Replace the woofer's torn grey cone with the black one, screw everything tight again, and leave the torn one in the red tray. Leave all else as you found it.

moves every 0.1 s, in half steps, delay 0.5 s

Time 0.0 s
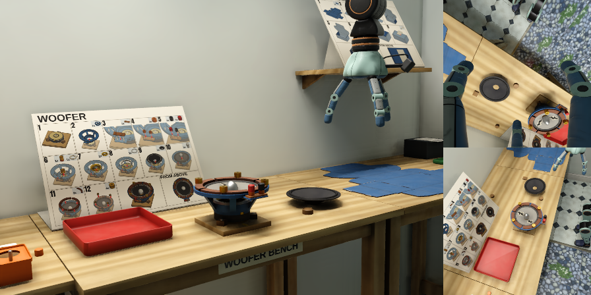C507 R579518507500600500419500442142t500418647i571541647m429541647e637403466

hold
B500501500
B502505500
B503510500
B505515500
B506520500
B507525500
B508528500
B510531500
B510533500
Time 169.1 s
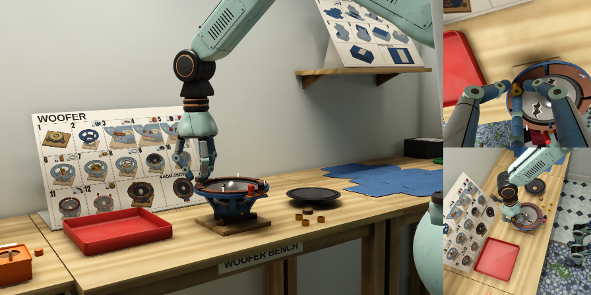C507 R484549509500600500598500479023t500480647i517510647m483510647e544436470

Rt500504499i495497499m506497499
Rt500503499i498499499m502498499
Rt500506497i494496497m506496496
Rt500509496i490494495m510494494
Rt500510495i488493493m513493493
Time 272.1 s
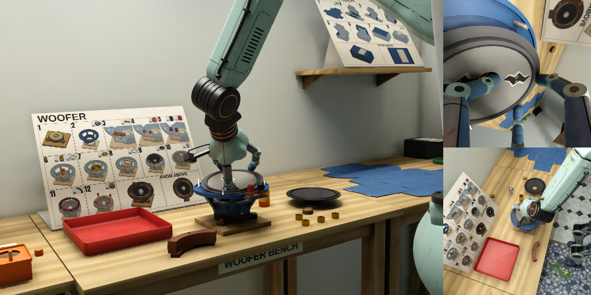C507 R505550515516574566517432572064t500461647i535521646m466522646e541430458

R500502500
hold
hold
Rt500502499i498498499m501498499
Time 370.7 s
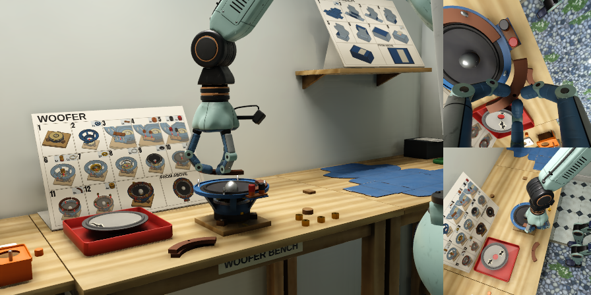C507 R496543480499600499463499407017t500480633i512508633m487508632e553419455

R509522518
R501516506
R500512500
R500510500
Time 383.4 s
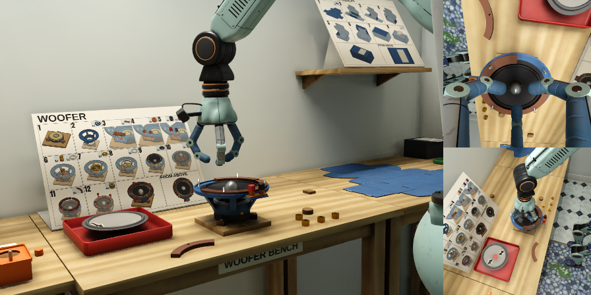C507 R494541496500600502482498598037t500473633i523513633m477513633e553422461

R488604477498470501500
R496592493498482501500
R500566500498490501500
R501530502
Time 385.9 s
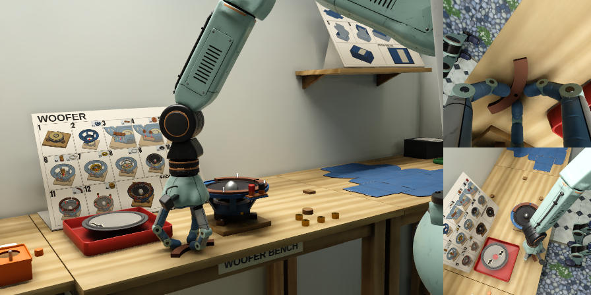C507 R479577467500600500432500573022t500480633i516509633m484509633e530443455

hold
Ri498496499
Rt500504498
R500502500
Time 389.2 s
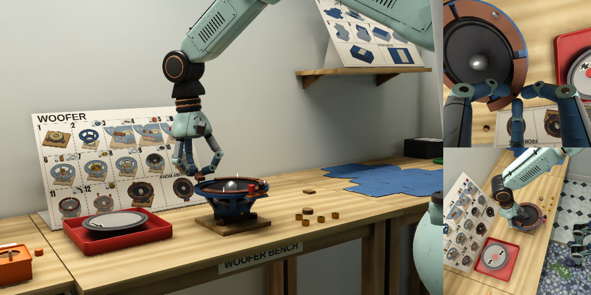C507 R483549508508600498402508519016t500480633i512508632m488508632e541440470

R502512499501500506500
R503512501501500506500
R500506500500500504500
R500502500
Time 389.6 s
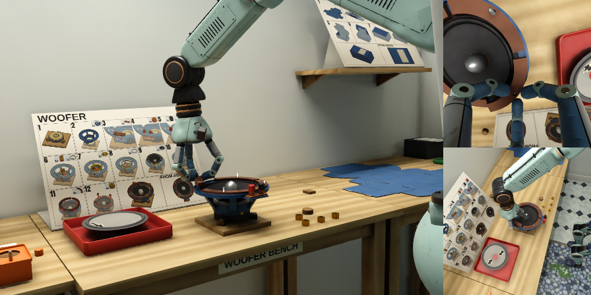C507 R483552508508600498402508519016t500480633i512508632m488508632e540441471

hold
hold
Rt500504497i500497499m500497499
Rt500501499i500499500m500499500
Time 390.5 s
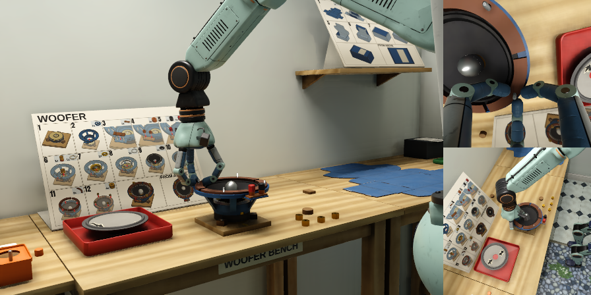C507 R483555508504600499402504519017t500480633i512508632m488508632e541440471

hold
R500496500
R500478500
R500456500
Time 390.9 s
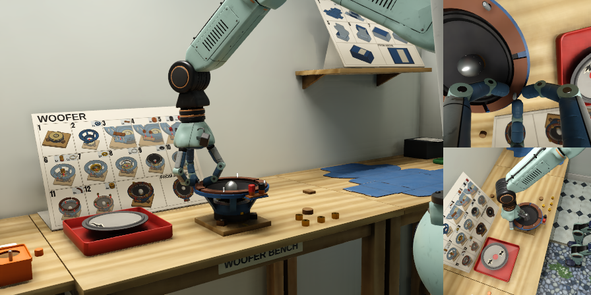C507 R483555508504600499402504519022t500477633i514509632m485509632e541440471

R502438499
R500432500
R500456500
hold
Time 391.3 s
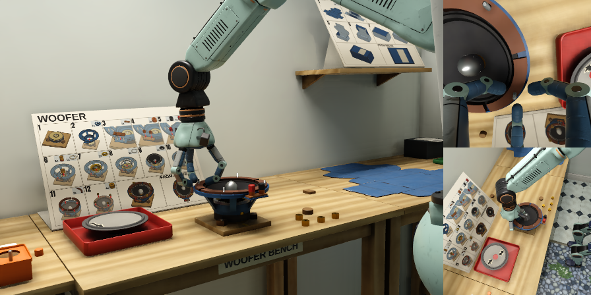C507 R483555508504600499402504519036t500473633i522513632m478513632e541440471

hold
hold
Ri500500501m499500501
Rt500494506i506503506m494503506
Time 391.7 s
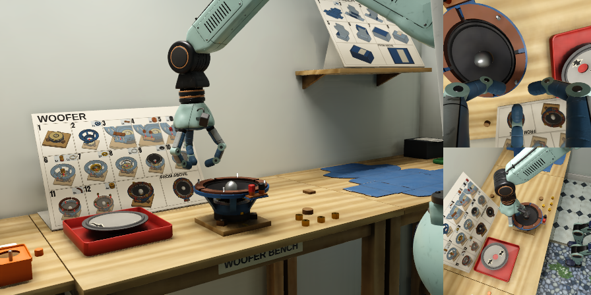C507 R483542508503600499402503519037t500473633i523513632m478513632e544434468

Rt500479513i521512514m479512514
Rt500458515i533519515m467519515
Rt500455508i538522508m462522508
Rt500467501i530517501m470518501
Rt500483498
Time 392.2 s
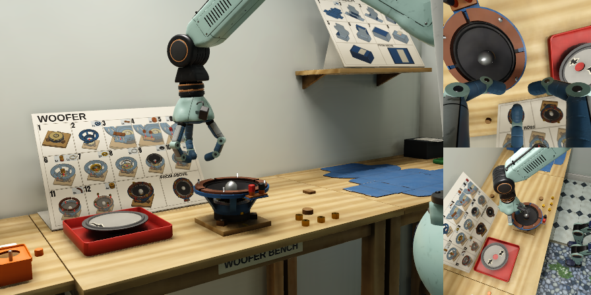C507 R483541508503600499402504519037t500473633i523513632m477513632e545433468

hold
hold
Rt500505500i495497500m505497500
Rt500513500i490494500m510494500
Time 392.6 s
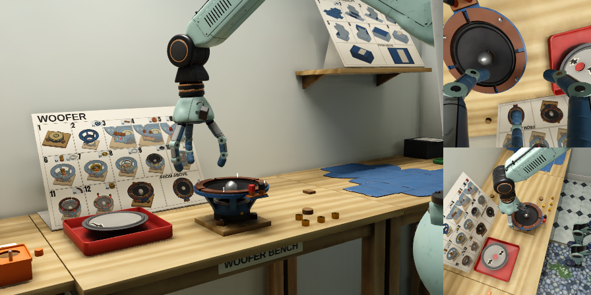C507 R483541508504600499402504519109t500435649i553531649m447530649e545434468

Ri490495500m510494500
Rt500509499i491495499m509495499
Rt500506499i491495499m509495499
Rt500505500i491495500m509494500
Rt500506500i490494500m510494500
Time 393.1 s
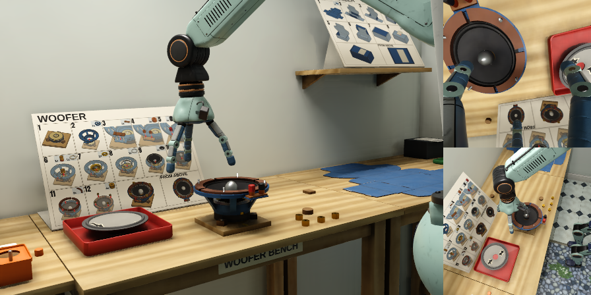C507 R483541508504600499402504519142t500419647i569540647m431540647e545434468

Rt500507500i489494500m511494500
Rt500508500i490494500m510494500
Rt500508500i490494500m510494500
Rt500508500i490494500m510494500
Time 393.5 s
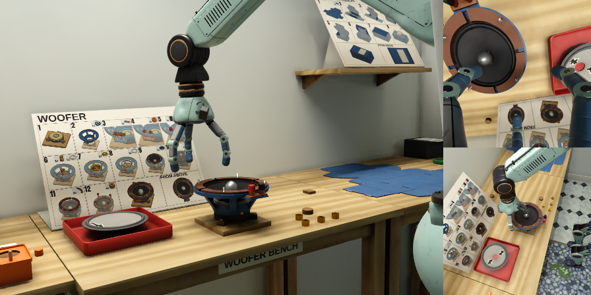C507 R483541508504600499402504519116t500433647i556533647m444533647e545433468

Rt500508500i490494500m510494500
Rt500509500i490494500m510494500
Rt500511500i490494500m510494500
Rt500512500i489494500m511494500
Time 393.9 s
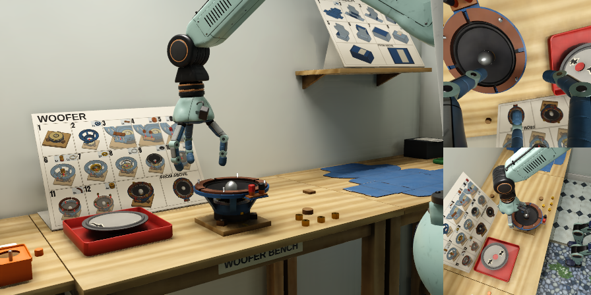C507 R483541508504600499402504519092t500441647i544526647m456526647e545433468

Rt500512500i489494500m511494500
Rt500512500i495497500m506497500
Rt500512500i495497500m505497500
Rt500512500i497498500m503498500
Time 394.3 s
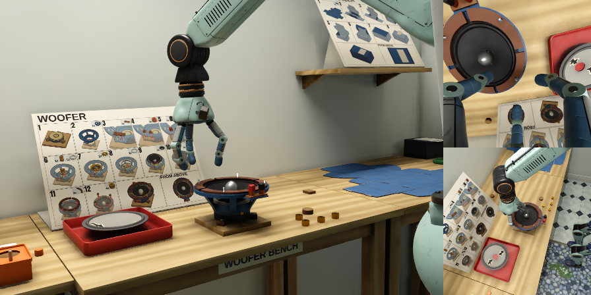C507 R483541508504600499402504519068t500451647i533519647m467519647e545433468

Rt500502499i495497498m505497498
Rt500504498i491495497m508495497
Rt500502499i498499499m502499499
Rt500506499i496498499m504498499
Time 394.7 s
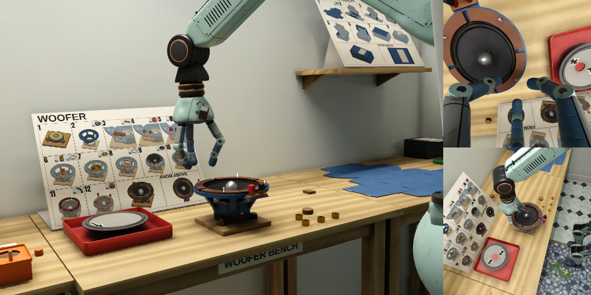C507 R483541508504600499402504519040t500466647i522513647m478513647e545434468

Rt500506499i497498499m503498499
Rt500504499
Rt500499502i505503502m495503502
R504500500500498500500
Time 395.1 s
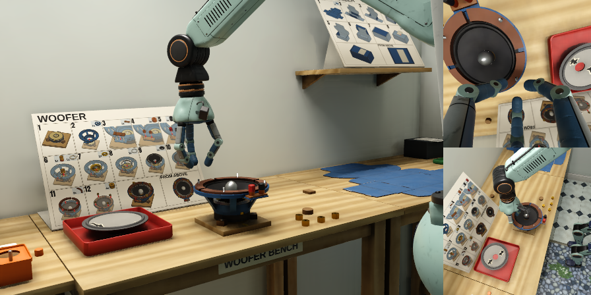C507 R483541508504600499402504519027t500474646i517510645m483510645e545433468

R527500495500490500500
R557500490501478502500
R588500485501466502500
R608498480500458500500
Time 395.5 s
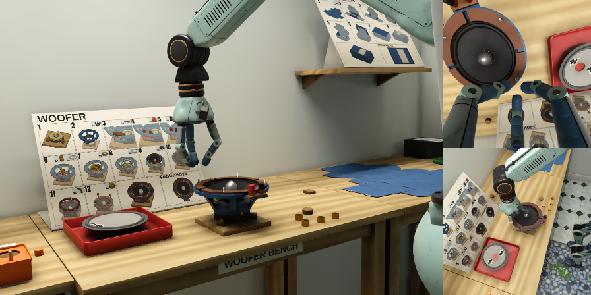C507 R483541508504600499402504519016t500481645i513507644m487507644e545433468

R617500479498456501500
R618500478498456501500
R618500478500454500500
R617504479499454498500
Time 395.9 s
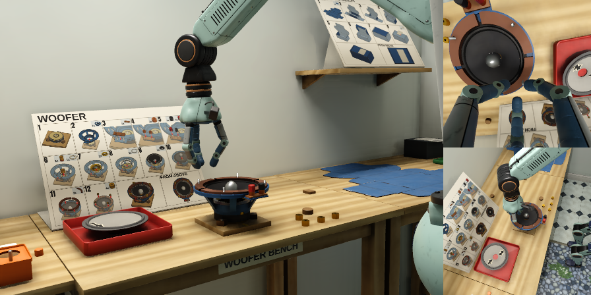C507 R489541507503600500401503511027t500478647i518511646m482511646e549429467

R610520480499454498500
R602540481499454498500
R574570487499454498500
R545594493500456500500
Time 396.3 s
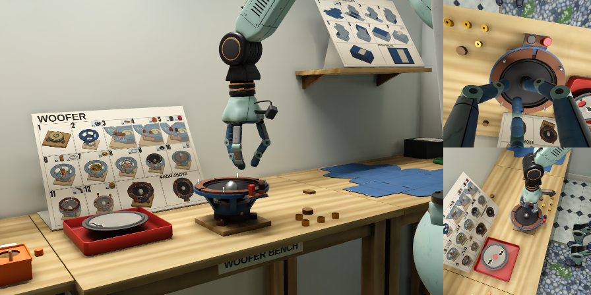C507 R514541503501600501402501478027t500478647i519511647m482511646e563417463

R520596497500468500500
R504578500500482500500
R500544500500492500500
hold
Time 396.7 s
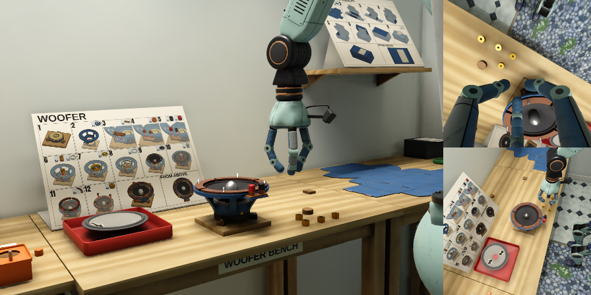C507 R538545499500600501416500446027t500478647i519511647m482511646e573411462

hold
hold
R498518501
R498536501
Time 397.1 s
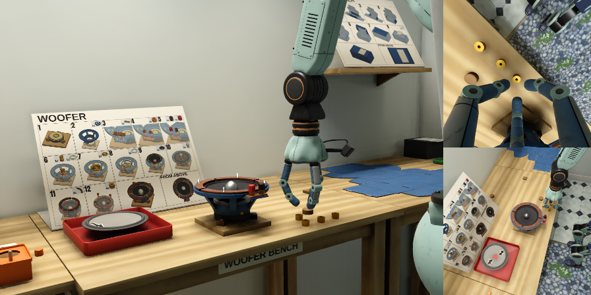C507 R544565498500600500432500427027t500478647i519511647m481511647e566421473

R498536501
R500526500
hold
R500504500
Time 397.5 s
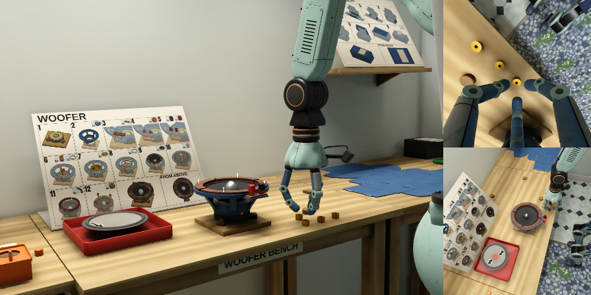C507 R544566498500600500433500426027t500478647i519511647m481511647e565422474

R500500500
hold
Rt500506500i496497500m504498500
hold
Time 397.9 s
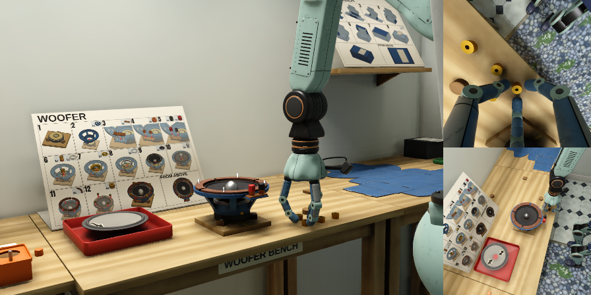C507 R544574498500600500433500426027t500478647i519511647m481511647e562427478

Rt500506500i496497500m504497500
Rt500506500i495497500m504497500
Rt500506500i495498500m504497500
Rt500506500i495498500m505498500
Rt500503498i497498498m504498498
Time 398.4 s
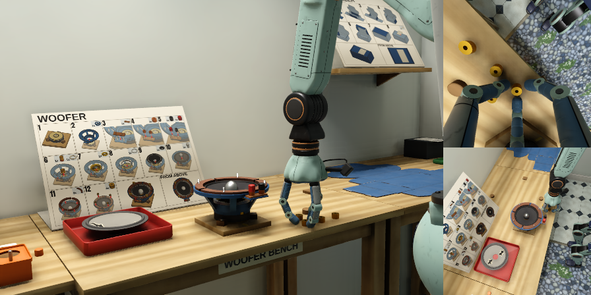C507 R544574498500600500433500426026t500479647i518511647m482511647e562427478

Rt500506496i493495495m508496495
Rt500509494i489493492m511493492
Rm511493493
Ri490494494
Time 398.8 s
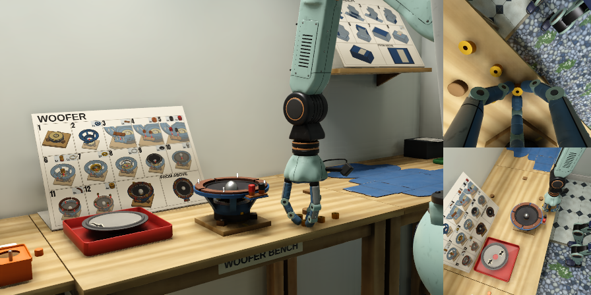C507 R544574498500600500433500426014t500487648i513508647m486508647e562427478

hold
Ri490495495
hold
hold
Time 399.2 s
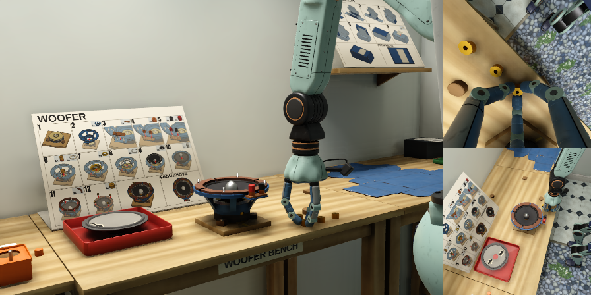C507 R544574498500600500433500426012t500488647i512507646m487508646e562427478

R500480500
R500456500
R502428499
R499406498
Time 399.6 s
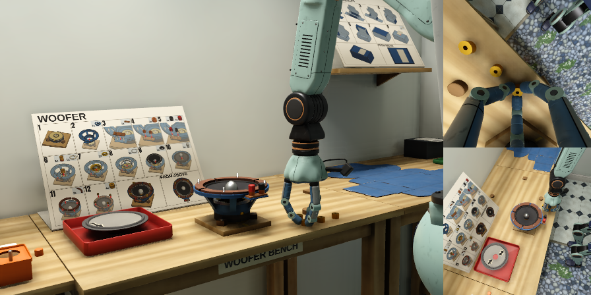C507 R544574498500600500433500426011t500488646i512507646m487507646e562427478

R488396500
R472398504
R440422507
R411450509
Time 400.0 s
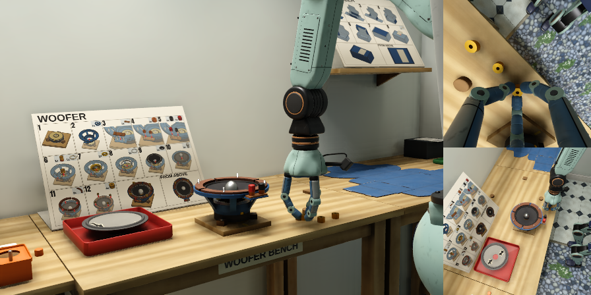C507 R544569498500600500433500426011t500488646i512507646m487507646e564424476

R408478511i491494495m511494494
R423496508
R455502504
hold
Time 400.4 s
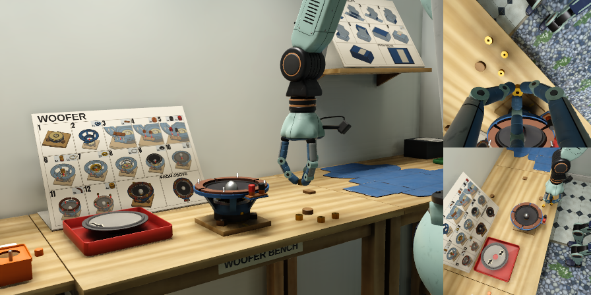C507 R541547498499600501433500426011t500488646i512507646m487507646e573411462

R500500500
hold
R500504500
R501518502
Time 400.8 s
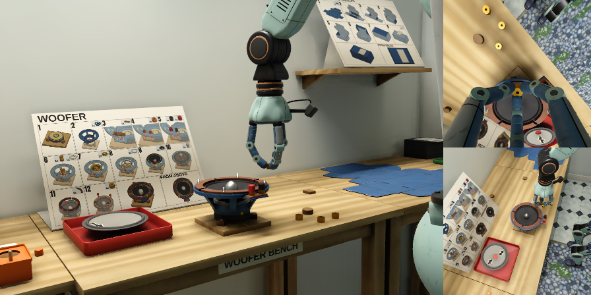C507 R523541500500600500433500426011t500488646i512507646m487507646e568413461

R502534503
R501532502
R500522500
R502514499
